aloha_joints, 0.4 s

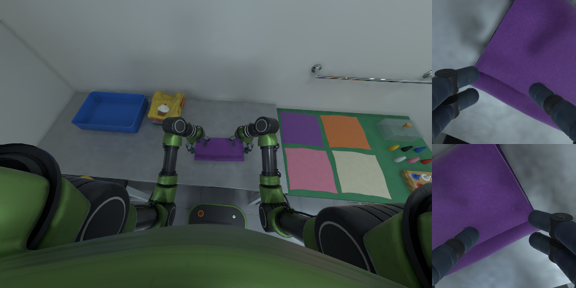R joints -8 3 114 37 -96 133, 464 -89 68, -8 5 -100, -37 -93 -2, 46, tips 0 -32 145, 12 30 146, -12 31 146. L joints -3 -2 120 36 -94 137, 444 127 69, -7 -6 -100, 52 -86 2, 46, tips 0 32 145, 12 -31 147, -12 -31 146. Torso joints 598. Base. Head 5 62. Camera 97 6 784, 47 4 -88, 9 -100 0
[-0.055, -0.041, 2.100, 0.623, -1.648, 2.387, 0.36, 0.000, 0.032, 0.145, 0.012, -0.031, 0.147, -0.012, -0.031, 0.146, -0.145, 0.050, 1.997, 0.654, -1.679, 2.321, 0.36, 0.000, -0.032, 0.145, 0.012, 0.030, 0.146, -0.012, 0.031, 0.146, 0.598, 0.000, 0.000, 0.000, 0.089, 1.083]

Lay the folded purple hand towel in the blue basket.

[-0.011, -0.051, 2.092, 0.777, -1.715, 2.138, 0.37, 0.000, 0.032, 0.145, 0.012, -0.031, 0.146, -0.012, -0.031, 0.146, -0.098, 0.036, 1.992, 0.813, -1.774, 2.053, 0.36, 0.000, -0.032, 0.145, 0.012, 0.030, 0.146, -0.012, 0.031, 0.146, 0.598, 0.000, 0.000, 0.000, 0.089, 1.083]
